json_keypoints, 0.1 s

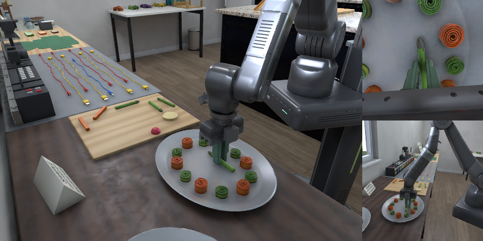R 449 239 21, 0 0 -100, -91 -42 0, 12. Camera 631 793 461, -12 -87 -49, -99 15 -2
{"arm": {"points": [449.2, 239.1, 141.2, 463.3, 245.5, 21.1, 434.7, 232.0, 21.2]}}

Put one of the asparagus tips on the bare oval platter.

{"arm": {"points": [449.1, 239.1, 141.3, 468.8, 248.0, 21.3, 429.2, 229.5, 21.4]}}
